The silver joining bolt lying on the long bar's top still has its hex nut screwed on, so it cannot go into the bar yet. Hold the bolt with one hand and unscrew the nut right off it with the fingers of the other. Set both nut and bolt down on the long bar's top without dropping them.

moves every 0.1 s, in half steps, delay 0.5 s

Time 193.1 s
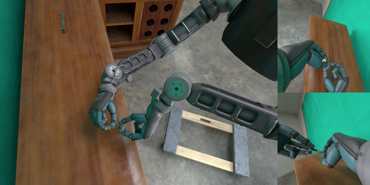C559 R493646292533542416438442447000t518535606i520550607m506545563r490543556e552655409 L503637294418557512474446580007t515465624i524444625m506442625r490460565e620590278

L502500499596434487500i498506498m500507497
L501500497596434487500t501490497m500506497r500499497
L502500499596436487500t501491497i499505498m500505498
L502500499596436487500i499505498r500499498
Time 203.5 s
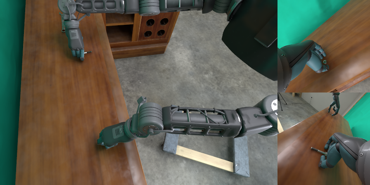C559 R450669393500600499528500404016t517525607i517568608m506544573r490541565e527616433 L495664292499600500598500520033t515476624i524427625m506429625r490460566e609605294

R504438516 L520426503
R507430536 L538414509
R512430555 L557414515e549440430
R515434563 L567422520e552446433
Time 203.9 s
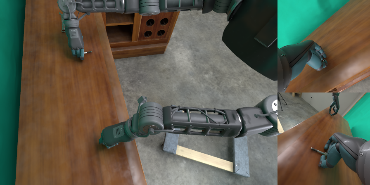C559 R451666393500600500528500404015t517526607i517568608m506544574r490540566e527616434 L495662292500600500598500520010t516461621i523435624m506436623r490459562e610604293

R515442569e511496551 L561440515e546458446
R516448571 L548458514
R515462563 L527478509
R509468548 L512490504
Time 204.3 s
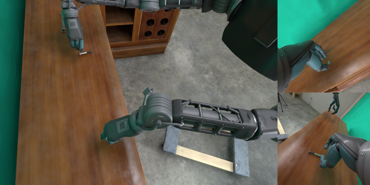C559 R451653398500600500528500404015t517526607i517568608m506544574r490540566e527614442 L500647294500600500598500520027t515474625i524433625m506432625r490459566e616594282

R505484526
hold
hold
hold
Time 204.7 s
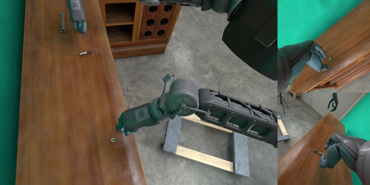C559 R455642412500600499527499404015t517526607i517568608m506544574r490540566e529612452 L512636296500600500598500520027t515474625i524433625m506432625r490459566e624588274

hold
hold
hold
hold
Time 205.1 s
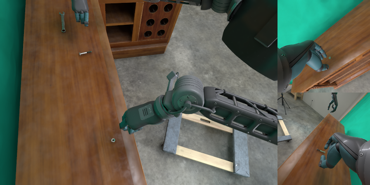C559 R456639416500600499528499404015t517526607i517568608m506544574r490540566e530612454 L512635297500600500598500520027t515474625i524433625m506432625r490459566e624588274

hold
hold
hold
hold
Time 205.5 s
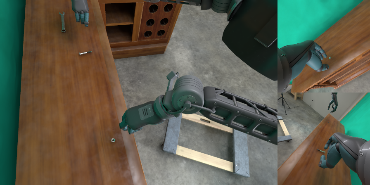C559 R456639416500600499528499404015t517526607i517568608m506544574r490540566e530612454 L512635297500600500598500520027t515474625i524433625m506432625r490459566e624588274

hold
hold
